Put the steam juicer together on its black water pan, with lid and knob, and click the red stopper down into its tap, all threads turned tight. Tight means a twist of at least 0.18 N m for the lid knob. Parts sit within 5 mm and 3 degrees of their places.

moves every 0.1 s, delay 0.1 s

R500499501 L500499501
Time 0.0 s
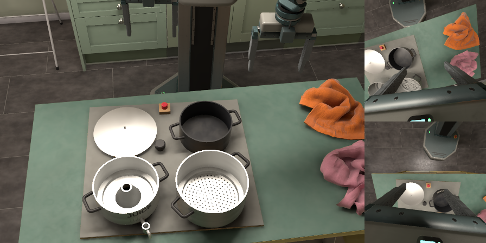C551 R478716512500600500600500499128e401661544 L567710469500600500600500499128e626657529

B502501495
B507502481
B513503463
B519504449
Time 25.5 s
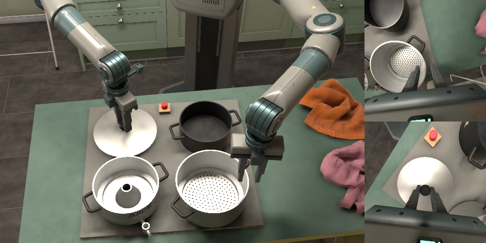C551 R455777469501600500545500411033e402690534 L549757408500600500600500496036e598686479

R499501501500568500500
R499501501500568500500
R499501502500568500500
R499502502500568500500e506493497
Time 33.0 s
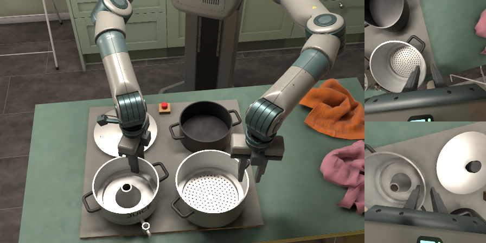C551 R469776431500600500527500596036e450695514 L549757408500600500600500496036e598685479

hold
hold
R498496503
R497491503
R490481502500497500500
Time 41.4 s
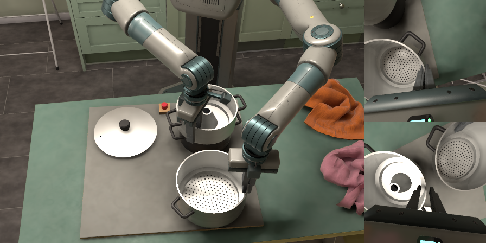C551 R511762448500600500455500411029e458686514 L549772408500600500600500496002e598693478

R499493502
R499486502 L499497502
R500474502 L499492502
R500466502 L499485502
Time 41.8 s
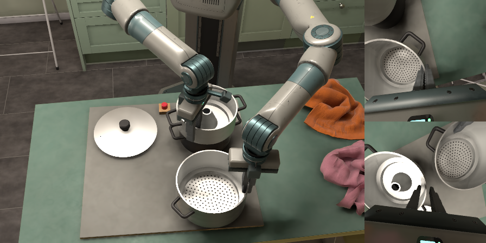C551 R511759448499600500455500411029e458685515 L549772408500600500600500496002e598693478

R500466502500499500500 L499470502
R498471503500497500500 L499456502
R494479504500492500500 L499441503
R488484506500487500500e493491503 L499432504500501502500
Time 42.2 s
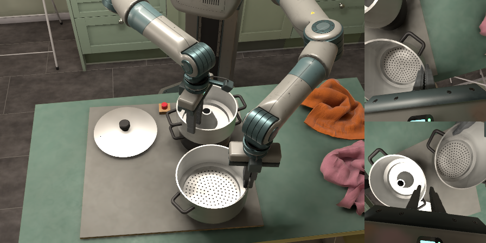C551 R511748448499600500458500409029e458679516 L550760408501600500600499496002e598687478

R478487510500482499500 L499427505
R466488515500478500528 L499426508500502501500
R454492519500477500500 L498428513500504501500
R447496522500476500500 L496432521500506501500e498467510
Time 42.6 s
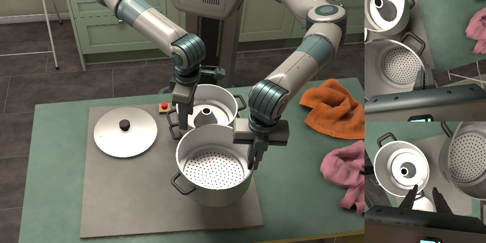C551 R501745452499600500480500402057e447674518 L550736410501600500600499494002e597676481

R442505525500476500500 L496444532500509501500
R439512526500475500500 L496458544500512501500
R439521526501475500500 L496477557500514501500
R440528525501476500500 L495491565500516501500
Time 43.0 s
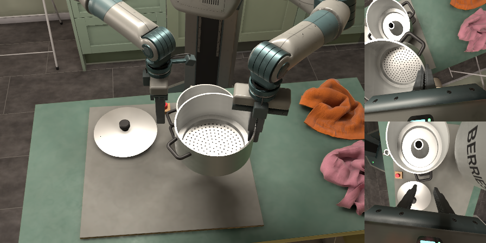C551 R481748459500600499509499400057e425676524 L548721422501600499598499481002e604667486

R443536524501476500500 L493503570501516501500e539497513
R446540523500477500500 L492508571501516501500
R452540521500478500500 L492510567501514501500
R460537518500481500500 L493509559501512501500
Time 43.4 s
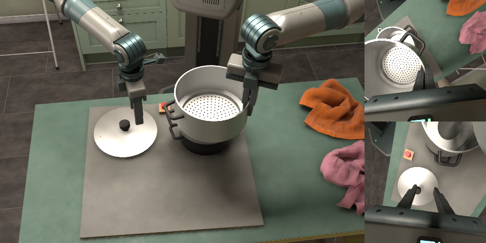C551 R463761466500600499536499407057e408684532 L546723445501600498593498463002e617665491

R471528513501485500500 L495507545502509502500
R481520509501490501500 L496505531502506502500
R490510505e496505502 L497503517
R496504503500498500500e499500501 L498501509501501501500
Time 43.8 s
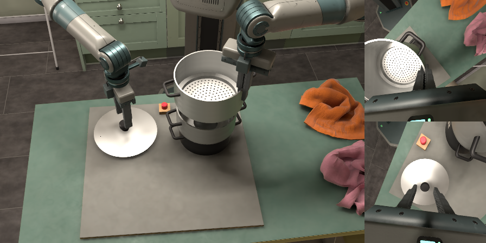C551 R455769470500600500549500413057e402689535 L544725457501600499590499456002e622666492

Re501500499 L499499504
hold
hold
hold
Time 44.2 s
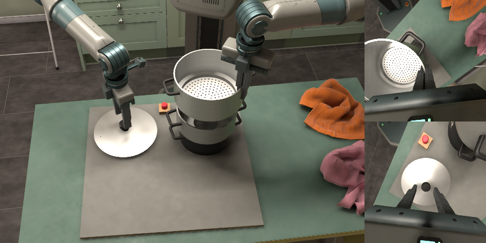C551 R455769470500600500549500413057e401688535 L544725457501600499589499455002e622666492

L500499502501500501500
R500499501
R500499500
hold
hold
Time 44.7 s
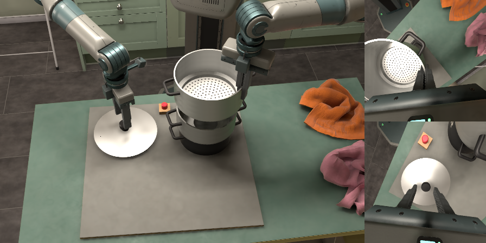C551 R455769470500600500549500413057e401688535 L545725457501600500589499455002e622667492

R500499501
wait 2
L498503501
L498510500500501502500
L498519500e498508496
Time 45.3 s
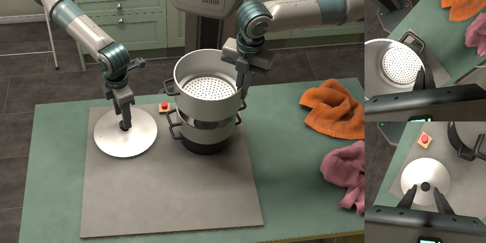C551 R455769469500600500549500413057e402688535 L544726457501600500589499455002e622667492

L499524500
L499523501
L499519502
L499516502
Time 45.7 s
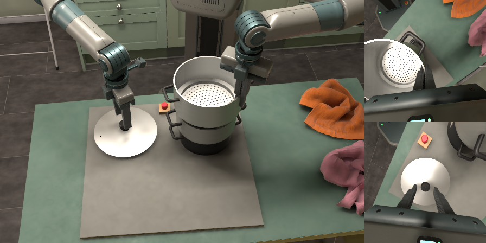C551 R455769469500600500549500413057e402688535 L544734457500600500589500455002e623670491

L499512502
L500507502
L499502502501500501500
hold
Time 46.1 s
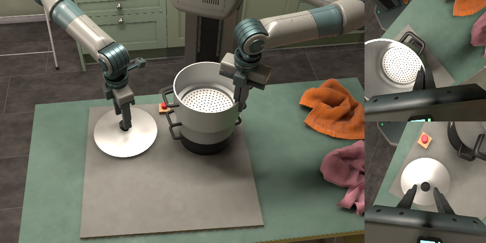C551 R455769469500600500549500413057e402688535 L544739457500600500589500455002e623672490

hold
R500507501
R501514501
R501520501
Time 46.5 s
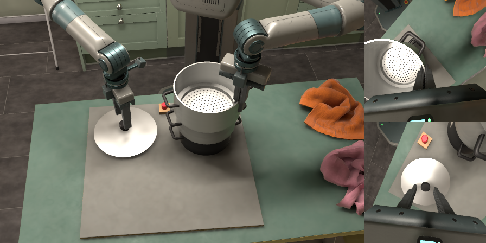C551 R455770469500600500549500413057e402688535 L544739457500600500589500455002e623672490

R500520501
R500514501
R500508502
hold
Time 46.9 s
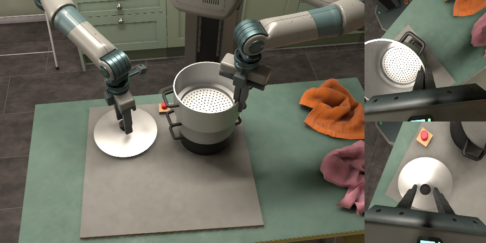C551 R455777469500600500549500413057e402693534 L544739457500600500589500455002e623672490

hold
hold
R499499501500500501460 L500501502500500500526
R499499501500500501460
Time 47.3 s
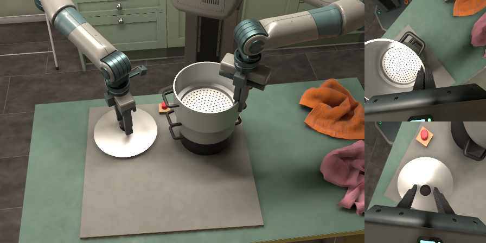C551 R455777470500600500549500413057e402693534 L544739457500600500589500455002e623672490

R500499501500500500460
R500499501499500500490 L500499501
R500496501499500500490 L499495501
R500491501500499500490 L499490501
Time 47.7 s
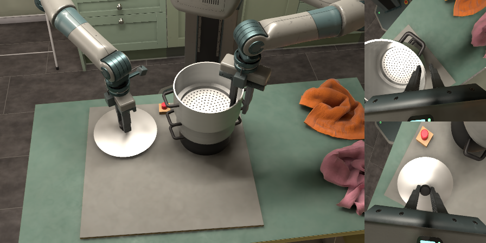C551 R455777470500600500549500413033e402693534 L544739457500600500589500455028e623672490

R499480501500499500500 L499480501
R498465501500498500500 L500469502
R495451502500497500500 L501464501
R493440502500497500500e500469507 L502465501e495484504
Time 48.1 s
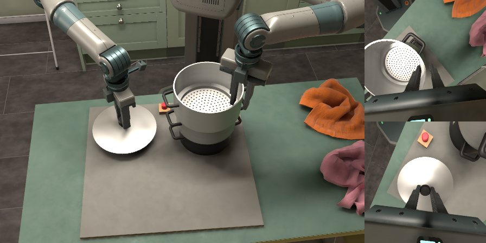C551 R455768469500600500551500414033e401688535 L544731457500600500589500455028e622669491

R490432502500496500500e501466508 L508472496
R489430501500496500500e502465509 L518479488
R491429501500495500500 L531484478
R494428501500495500500 L543487469
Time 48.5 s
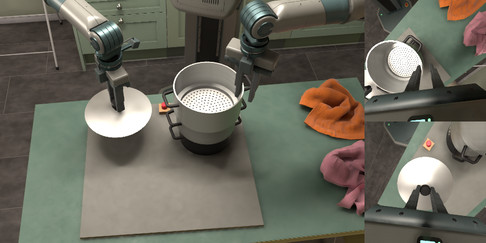C551 R451745469500600500555500416033e401676539 L549723453500600500589500454028e624666493

R500429501500495500500 L549489466499500500481
R509430501500494500500 L548491467
R522436502500494500500 L539494474e509504503
R536444501500494501500 L528498482e505502502
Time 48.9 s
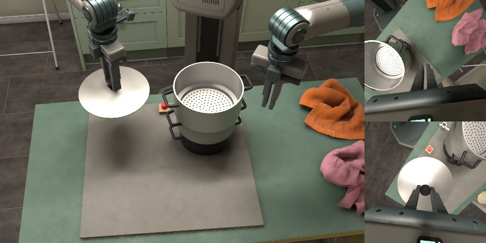C551 R454722469500600500560500420033e406665540 L565720442499600500589501454009e630669495

R549455501499495501500 L516500490
R559467500500495500500e545479484 L507500496
R565478500500496500500
R568487500500496500500 L500499501
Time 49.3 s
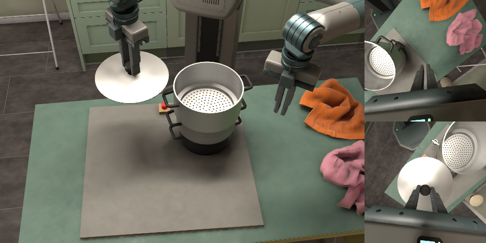C551 R472710469499600500565501424033e420657535 L569720439500600500589500454009e631669496

R569494501499496500500
R570499501
R569502501499497499500
R569505500
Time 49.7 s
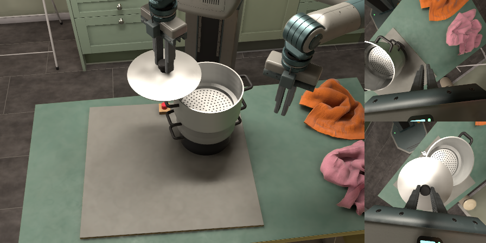C551 R496709469499600500568500426033e437656529 L569720439500600500589500454009e631669496

R566507500500498499500e554503485
R559508500500498500500
R547506501500498500500
R533504502
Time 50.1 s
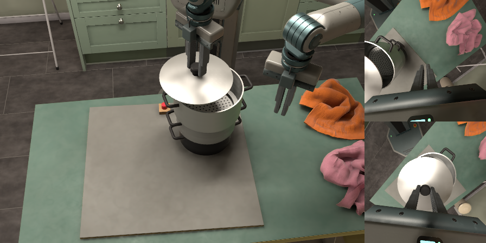C551 R516712468499600500570501428033e454656525 L569720439500600500589500454009e631669496

R520502502
hold
hold
hold
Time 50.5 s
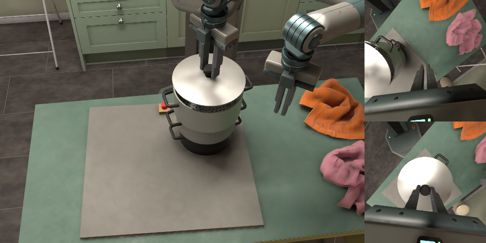C551 R522713468499600500570500428033e458657524 L569720439500600500589500454009e631669496

hold
R500504502
R500510502
R499515502
R499516502
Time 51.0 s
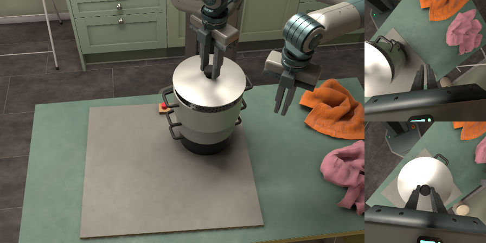C551 R522715468500600500570500428033e457658523 L569720439500600500589500454009e631669496

R499515502
R499512501
R499508502
hold
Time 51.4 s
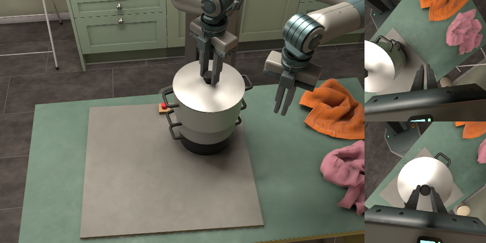C551 R522720468500600500570500428033e456661522 L569720439500600500589500454009e631669496

hold
hold
R499502501500500500517
hold
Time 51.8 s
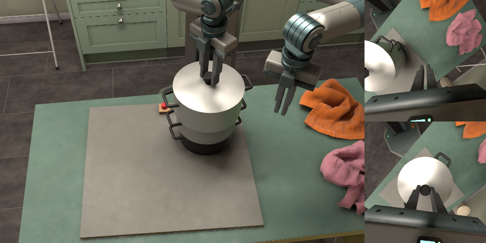C551 R522720468500600500570500428033e456661522 L569720439500600500589500454009e631669496

hold
R499499502
R499498502
R499493502
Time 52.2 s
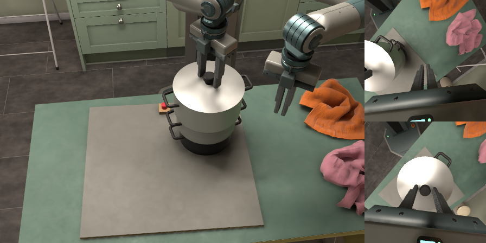C551 R522721468500600500570500428050e456661522 L569720439500600500589500454009e631669496

R499488502
R499483502499499500500
R499480502499498500500
R495481505498495501500
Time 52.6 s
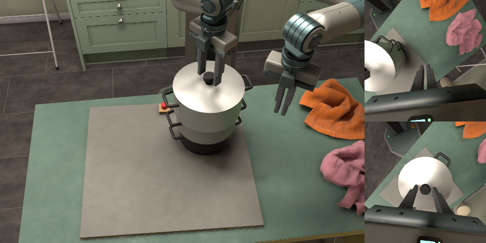C551 R522718468500600500570500429050e456660523 L569720439500600500589500454009e631669496

R488484510497491502500
R474489520495486504500
R461492530494483505490e454486516
R451497538494482505500e441487521
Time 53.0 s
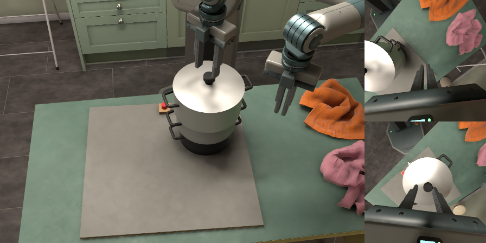C551 R517713472497600495578500437050e448655526 L569720439500600500589500454009e631669496

R447502542494482504500e436491524
R448513543494482504500
R451523540494482504500
R458536535494482504500
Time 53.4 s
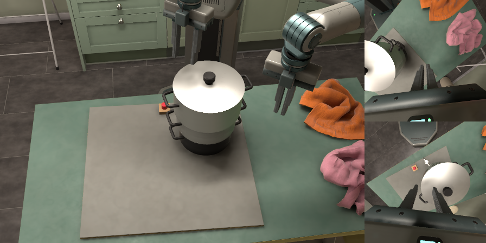C551 R500714485494599486589499455040e426653535 L569720439500600500589500454009e631669496

R465546528493482503500
R475556521494483502500
R483562514494484502500e471534500
R490566509495486502500
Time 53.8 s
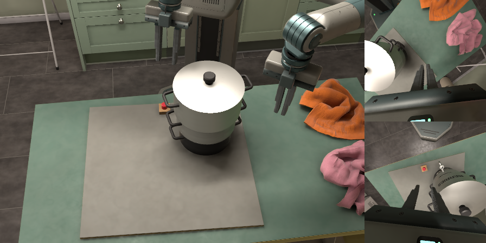C551 R488730493494597476597499474040e411662538 L569720439500600500589500454009e631669496

R495567505495487501500
R498567503495488501500
R500566501495489500500
R501560501496491500500e496541489
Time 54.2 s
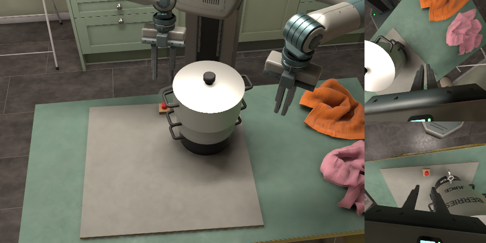C551 R487753494497595470599500490040e407676534 L569720439500600500589500454009e631669496

R501552500497493500500e497536491
R501539501498495500500e500527493
R501526501498496500500
R500513501
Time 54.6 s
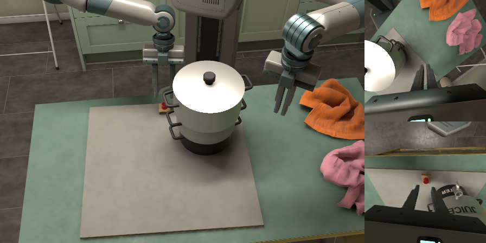C551 R487770494499594467600500498040e407685532 L569720439500600500589500454009e631669496

hold
hold
hold
R499507501
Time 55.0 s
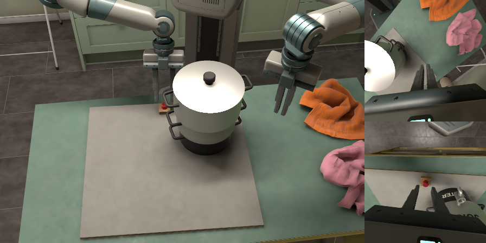C551 R487773494500594466600500499040e407687532 L569720439500600500589500454009e631669496

R499514500
R499520500
R499520500
R499514501
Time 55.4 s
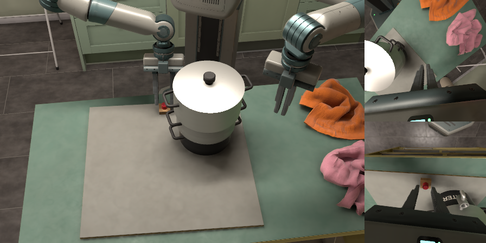C551 R487778494500594466600500499040e407690531 L569720439500600500589500454009e631669496

R499508502
hold
R500500501
hold
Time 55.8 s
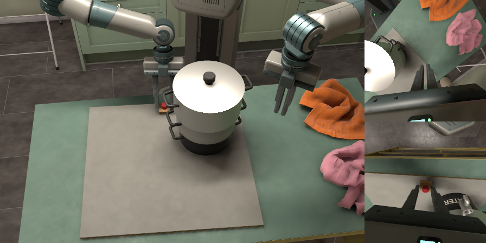C551 R487781494500594466600500499040e407693530 L569720439500600500589500454009e631669496

R500499501500501500460
hold
hold
R499499501500500500500
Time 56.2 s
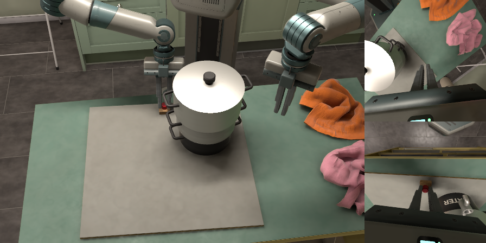C551 R487781494500594466600500498020e407693530 L569720439500600500589500454009e631669496

R499496501 L497498503
R499491501 L493498506
R500484501500499500500 L484495511
R502479502500497500500 L473493518500501500500
R509472503500494500500 L462489525500502500500
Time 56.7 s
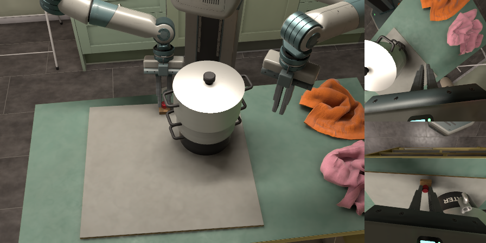C551 R487777494500594466600500499020e407690531 L566720441500600500589500455009e630668495

R518463504500490500500 L452487531
R530455505500487500500e516468497 L446485535500502500500e469483493
R539450507500486500500e524464495 L444485537501502500500e465480493
R545451508500486500500 L443486538501502500500
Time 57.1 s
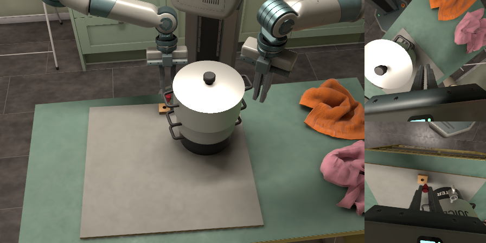C551 R494765495504594466599500511020e411680530 L550716450500600499588500453009e621663493

R546458508500485500500 L443488538501502500500
R540470507500486500500 L445491536500502500500
R530484505500489499500 L450494533500502500500e463488494
R518493503500493499500 L459498527500502500500e469490496
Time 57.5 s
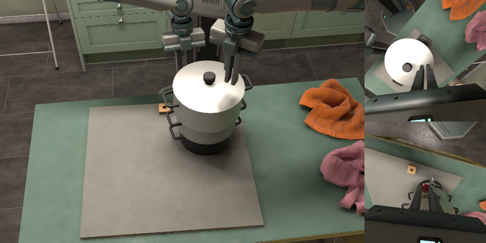C551 R508752497508594467596501527020e421672528 L532712462501600500587499451009e609657491

R509498502 L471499520
L482500513
hold
hold
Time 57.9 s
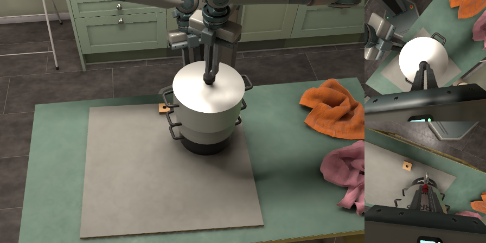C551 R512751497511594468595500531020e422672527 L522712468501600500586499449009e603655491

hold
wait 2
R500499502
R500502502 L499502502
R500506503 L499506502
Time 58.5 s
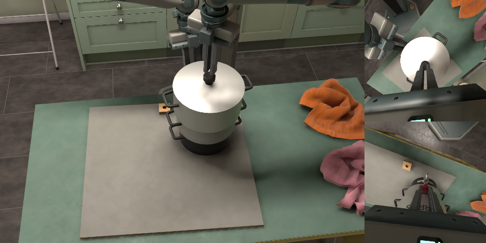C551 R512752497511594468595500531020e422672527 L522712468500600500586500449009e603655491

R500510503 L499511502
R500512502 L499514501500500501500
R500512502 L499515501
R500512501 L499514502
